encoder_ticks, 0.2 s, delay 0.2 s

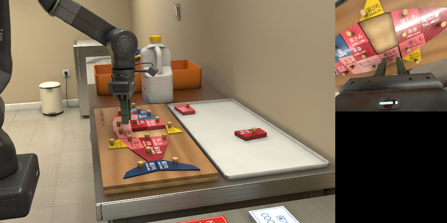R joints -10 23 102 0 56 26, 455 6 78, 0 0 -100, -27 -96 0, 27. Torso joints 450. Base. Camera 372 -1033 417, 19 94 -30, 98 -20 -2
1932,2308,3203,2050,2681,2341,27,450,0,0,2048

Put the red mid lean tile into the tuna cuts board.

2002,2420,3007,2050,2767,1990,27,450,0,0,2048
